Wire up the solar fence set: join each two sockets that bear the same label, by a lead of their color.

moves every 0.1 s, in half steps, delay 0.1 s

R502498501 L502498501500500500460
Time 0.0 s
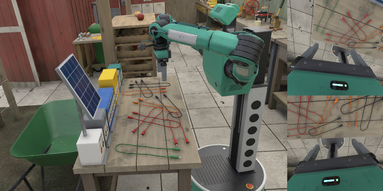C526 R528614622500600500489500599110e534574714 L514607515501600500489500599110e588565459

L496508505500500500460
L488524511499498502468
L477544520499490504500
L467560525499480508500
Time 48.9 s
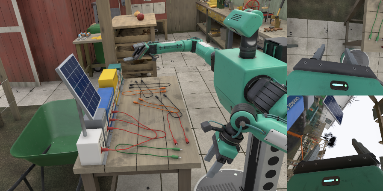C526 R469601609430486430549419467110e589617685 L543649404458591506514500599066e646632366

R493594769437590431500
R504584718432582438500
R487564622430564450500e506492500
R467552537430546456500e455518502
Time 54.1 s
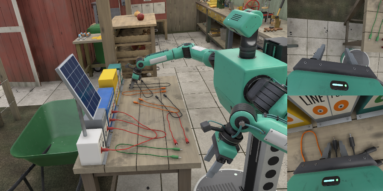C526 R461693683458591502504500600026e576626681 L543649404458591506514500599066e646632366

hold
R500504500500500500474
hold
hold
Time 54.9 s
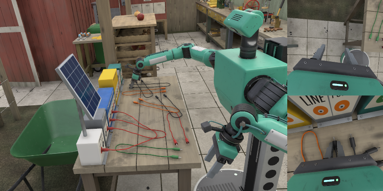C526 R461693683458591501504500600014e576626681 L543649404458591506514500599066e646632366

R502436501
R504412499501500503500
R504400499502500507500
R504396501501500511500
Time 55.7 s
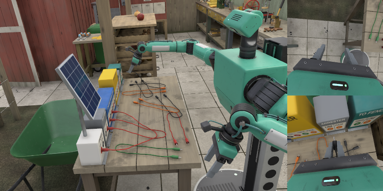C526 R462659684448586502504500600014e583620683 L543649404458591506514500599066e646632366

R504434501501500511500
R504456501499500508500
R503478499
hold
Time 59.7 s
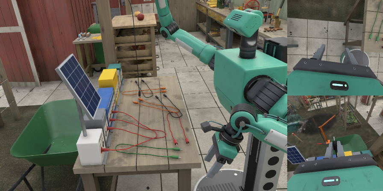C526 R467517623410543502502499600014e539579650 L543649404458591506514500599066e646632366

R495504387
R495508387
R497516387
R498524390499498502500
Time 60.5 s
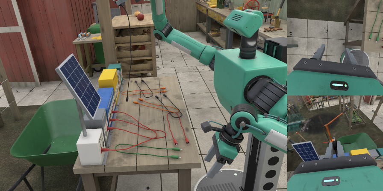C526 R465528573409542502502499600014e526576631 L543649404458591506514500599066e646632366

R505584426e486518491
R507588435499500497500e489520496
R509594440498500493500e484524491
R509598440499498489500e487518489
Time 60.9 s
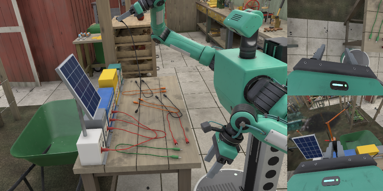C526 R465546557410543502502500600014e522580628 L543649404458591506514500599066e646632366

R509598440501498485500e495502490
R511598442499500483500e494498485
R511598442499500483500e485508476
R511600442499500483500e486504472
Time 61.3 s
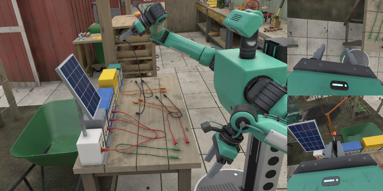C526 R467568543415552502502499600014e520582625 L543649404458591506514500599066e646632366

R509600442498500480500e483508467
R511598441498498480500e476522458
R511598441500498481500e471534455
R511600442499500483500e470540450
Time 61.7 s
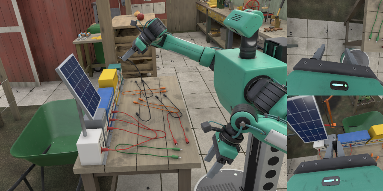C526 R469589530423563502502500600014e517585618 L543649404458591506514500599066e646632366

R511598442497500482500e472542451
R511598441497500482500e473544447
R511596441499500483500e476544446
R511596441499500483500e478546444
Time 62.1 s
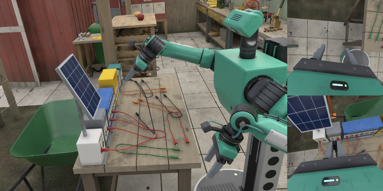C526 R470611517432573502502500600014e511593608 L543649404458591506514500599066e646632366

R511598442500498481500e482546446
R511598442500498481500
R513596441499500483500
R513596441497500482500
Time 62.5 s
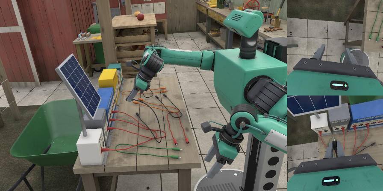C526 R472633504442582502502499600014e507603596 L543649404458591506514500599066e646632366

R511598441497500482500
R506598443499500483500e497550446
R496598448499500485500
R478596457499500489500
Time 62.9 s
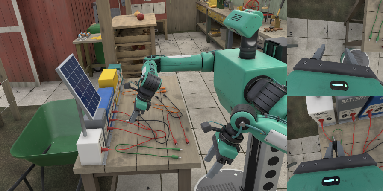C526 R474654491453588502502499600014e505615584 L543649404458591506514500599066e646632366

R461596470499500491500
R442586485
R429576498
R431552505
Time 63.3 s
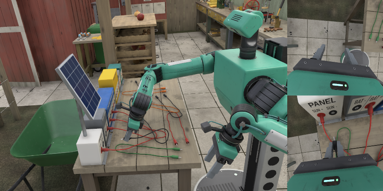C526 R464674485459591502502499600014e506626576 L543649404458591506514500599066e646632366

R443530507
R458508505
R476500503
R489496503
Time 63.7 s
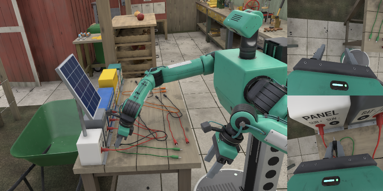C526 R452680485458591501502500600014e507630573 L543649404458591506514500599066e646632366

hold
hold
hold
hold
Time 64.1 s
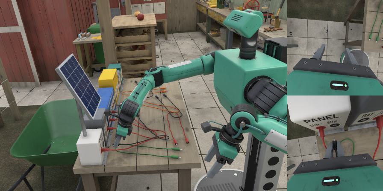C526 R451680485458591501502500600014e507630572 L543649404458591506514500599066e646632366

hold
R503498503
hold
hold
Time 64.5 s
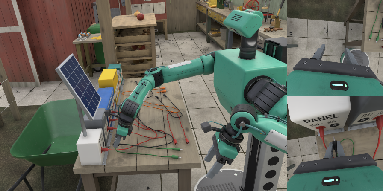C526 R452680485458591501502500600014e507630573 L543649404458591506514500599066e646632366

hold
R501498504
R491496508499500502500
R484496510498500506500
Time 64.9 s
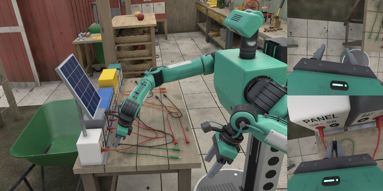C526 R451680486458591501502500600014e507630573 L543649404458591506514500599066e646632366

R479496512500500506500
R479496512500500506500
R479496508
R481496506
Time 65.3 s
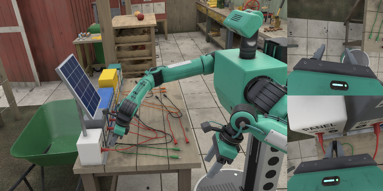C526 R447680487454589501502500600014e507630574 L543649404458591506514500599066e646632366

R482498503499500502500
R485498501
R485498501
R486496504500500500500
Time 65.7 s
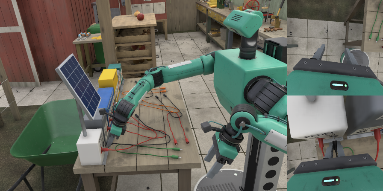C526 R443680488453588501502500600014e507630573 L543649404458591506514500599066e646632366

R484498503
R482498503
R482498504
R480498504
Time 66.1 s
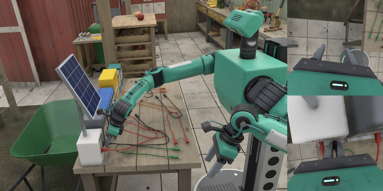C526 R440680488454589501502500600014e507630571 L543649404458591506514500599066e646632366

hold
R486498504
hold
hold
R497498503
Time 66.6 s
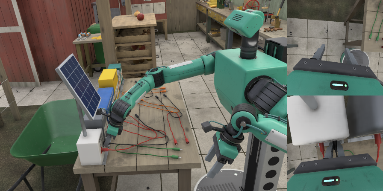C526 R439680488455589501502500600014e507630570 L543649404458591506514500599066e646632366

R505498504
R507498504
hold
hold
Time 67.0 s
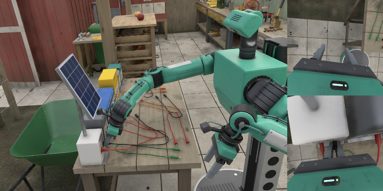C526 R439680488453588501502500600014e507630571 L542649403458591506514500599066e646632366

hold
R503496503500500500500
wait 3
R503498503
hold
hold
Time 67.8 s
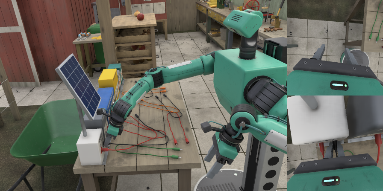C526 R439680488453588500502500600014e507630571 L543649404458591506514500599066e646632366

hold
R503498503500500500516
hold
hold
R509486505
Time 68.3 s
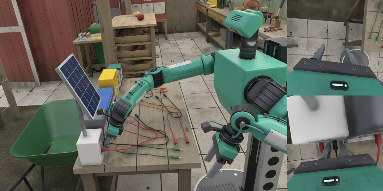C526 R439680488453588500502500600030e507631571 L543649404458591506514500599066e646632366

R522470509501502498500
R536462533501506498500
R545466561500510500536
R546476585500520500500
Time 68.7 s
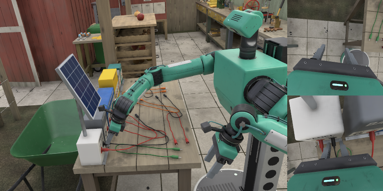C526 R444675491454589502503500600030e506629575 L543649403458591506514500599066e646632366

R542488590501532498500e498496563
R540496589501538498500e501498555
R539498587499540497500e503504554
R539498587499542497500e506510552
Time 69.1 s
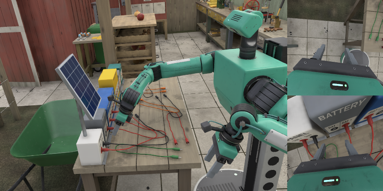C526 R452672508455589511523500597066e506628591 L543649404458591506514500599066e646632366

R537500586499542497500e507506551
R539500587501542498500e508506551
R539500587501542498500e509488556
R540500585499540497500e509466556
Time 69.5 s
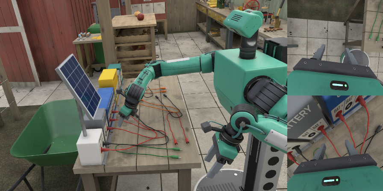C526 R460672526461589523551500586066e507629603 L543649404458591506514500599066e646632366

R540498585499540497500e511456556
R540498585499540497500e513452555 Le498494499
R540500585499540497500e516448554 Le496496499
R539500587499540497500e520458555
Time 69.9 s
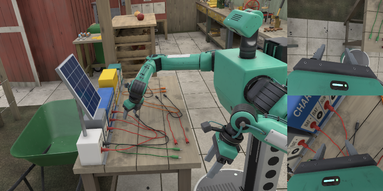C526 R468672544470590532574500568066e510621616 L543649404458591506514500599066e646632366

R538502588499540497500e524462556
R534510583499532497500e527476559
R527518570498520499500
R515520549
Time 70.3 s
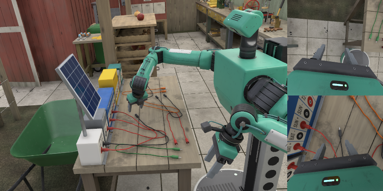C526 R476674561481591538589500545066e515613629 L543649404458591506514500599066e646632366

R506518527
R501512511
hold
hold
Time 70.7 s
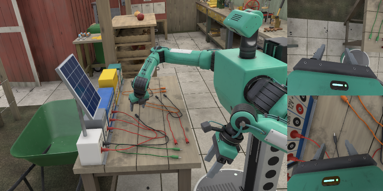C526 R477677568483591538591500542066e518615634 L543649404458591506514500599066e646632366

hold
R499518502500502500460
R499540504500504500500
R496558513502504501500
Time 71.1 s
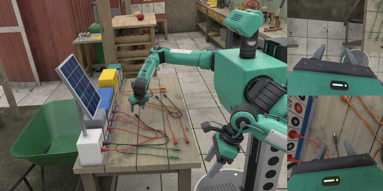C526 R477680568483591538591500541049e517616634 L543649404458591506514500599066e646632366

R491562522502504501500e501524503
R493550521
R497532516
R499514508
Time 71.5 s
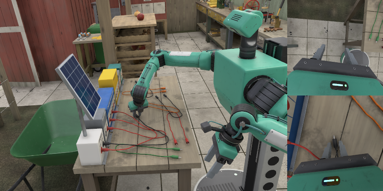C526 R475691572484590540592499539026e518621634 L543649404458591506514500599066e646632366

R501504504
hold
R501502504500500500475
hold
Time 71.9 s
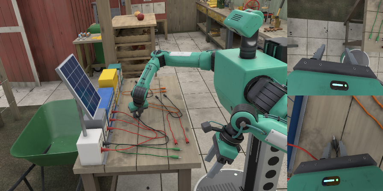C526 R475693572484590539592500539025e518622635 L543649404458591506514500599066e646632366

hold
hold
R503498503
R503482503
R501460503500498500500
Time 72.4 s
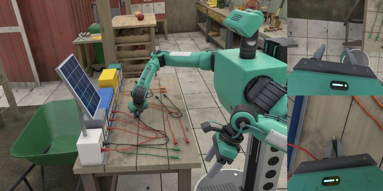C526 R475693572483590539592500539014e518622635 L543649404458591506514500599066e646632366

R499448502500486500500
R500450500500474500500
R500456500500466500500
R497460501500462500500e513470519
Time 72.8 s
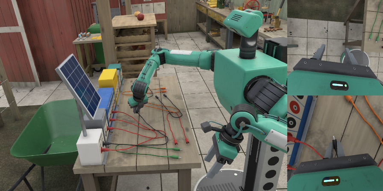C526 R475684572480590538588500548014e519618637 L543649404458591506514500599066e646632366

R495460503500462500500
R494462504500462500500
R494466511500460500500
R492470516498460499500
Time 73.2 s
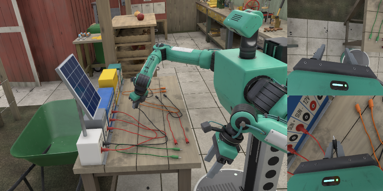C526 R474676572470590531571500570014e522612642 L543649404458591506514500599066e646632366

R486482523498462499500
R481494525500462500500
R476506522500460500500
R474514515500460500500e518504521
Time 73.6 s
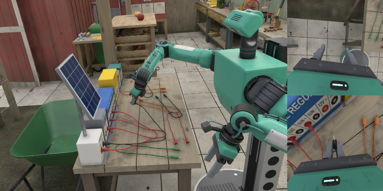C526 R470672576463591520548500588014e528611650 L543649404458591506514500599066e646632366

R470518507500462500500
R470518503500462500500
R470520501500464500500
R469520498499468502500
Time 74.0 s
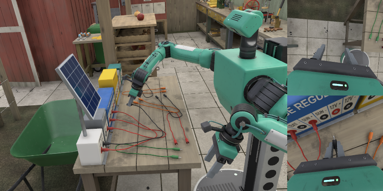C526 R464675578459591509520499598014e532613654 L543649404458591506514500599066e646632366

R462518500499478502500
R456514500500488500500
R464508501
R477502501
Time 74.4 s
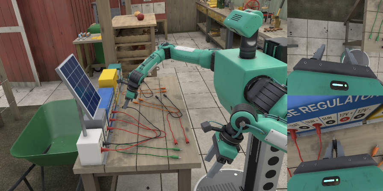C526 R455680578458591502503500600014e531615653 L543649404458591506514500599066e646632366

Re496492494
R499496502
hold
hold
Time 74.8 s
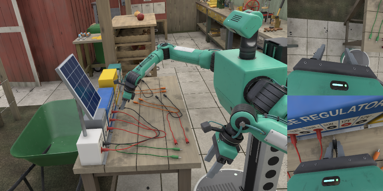C526 R452680578458591502503500600014e530615651 L543649404458591506514500599066e646632366

hold
R491496501
R483494501500498500500
R479494501
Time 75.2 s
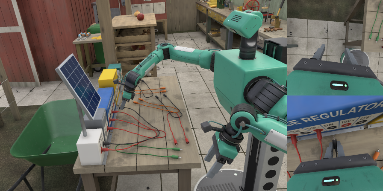C526 R452680578458591502503500600014e529614651 L543649404458591506514500599066e646632366

R479496501
R480498502
R483498501
R485498501
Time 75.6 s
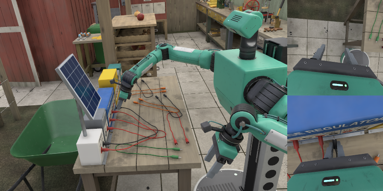C526 R447679578458591501502500600014e527615649 L543649404458591506514500599066e646632366

R487498502
R485496501
R482498503
R482498503
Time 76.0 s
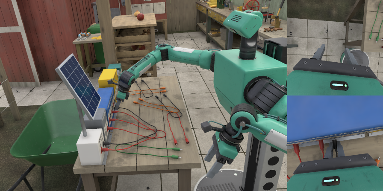C526 R444679578458591501502500600014e526615647 L543649404458591506514500599066e646632366

R480498502
R484498503
R484498503499500504500
hold
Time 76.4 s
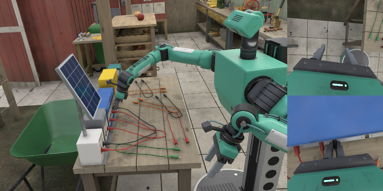C526 R442679578459591501502499600014e525615646 L544649404458591506514500599066e646632366

hold
R495498503
R504498501
R506498502
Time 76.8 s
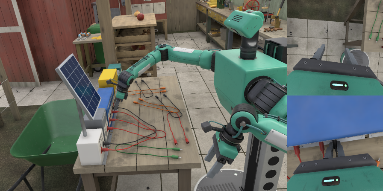C526 R442679578459591501502500600014e525615646 L543649404458591506514500599066e646632366

hold
hold
hold
R504496501500500500516
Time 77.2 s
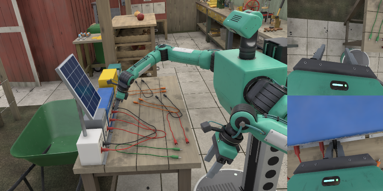C526 R442679578458591501502500600014e526616647 L543649404458591506514500599066e646632366

hold
hold
hold
R504498501
R513482504
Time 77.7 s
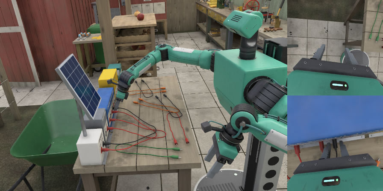C526 R443679578458591501502500600030e526615647 L543649404458591506514500599066e646632366

R527466513e515480518
R549464535500498500500
R570470557500496500536
R578484576500492500500
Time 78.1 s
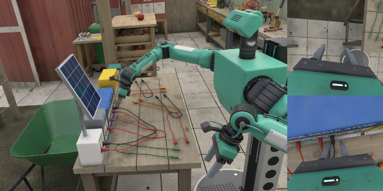C526 R448674581458591501502500600030e530612652 L543649404458591506514500599066e646632366

R578494583500490500500
R579500585498488499500
R579500585498488499500
R579500585500488500500e605506558
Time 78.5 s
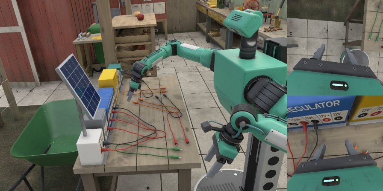C526 R465672598457590498495500600066e549614669 L543649404458591506514500599066e646632366

R577502584501488498500
R577502584501488498500
R579502585500488500500
R580500583500488500500
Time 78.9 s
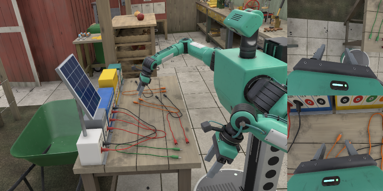C526 R479673614458591494487500599066e574616681 L543649404458591506514500599066e646631366

R577500580501490498500
R563500569501494498500
R550500554500496500500e577516502
R531502533e550514502
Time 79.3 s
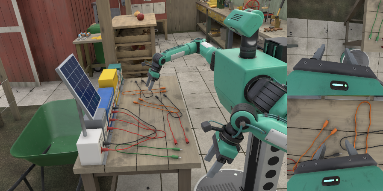C526 R497673633459591491479500598066e599619686 L543649404458591506514500599066e646631366

R519500519e526512498
Re508502501
R503498503
hold
